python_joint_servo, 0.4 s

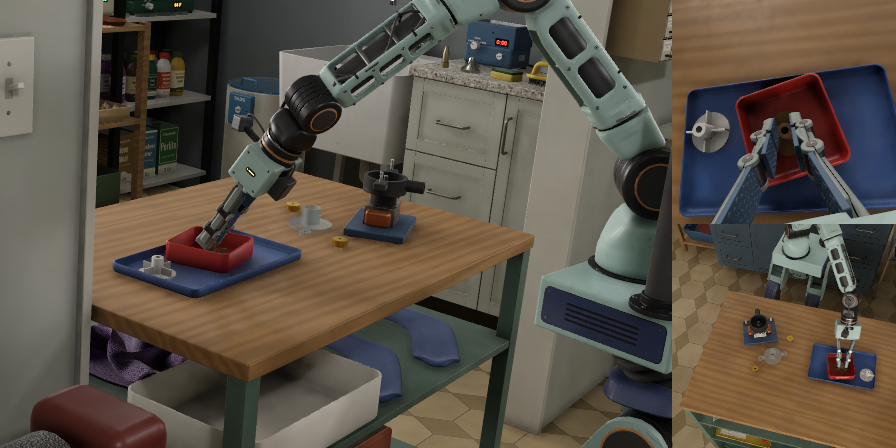R joints -37 36 10 96 -49 26 -114, 552 410 929, 52 17 -84, 31 -95 0, 17. Torso joints 324. Base. Camera -704 1561 1469, 63 -72 -28, -73 -67 10
arm.servo_j([-0.647, 0.631, 0.167, 1.670, -0.860, 0.451, -1.989])
arm.gripper.move(0.017)
torso.move(0.324)
base.move(0.000, 0.000, 0.000)

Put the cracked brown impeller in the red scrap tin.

arm.servo_j([-0.652, 0.632, 0.161, 1.676, -0.866, 0.442, -1.978])
arm.gripper.move(0.033)
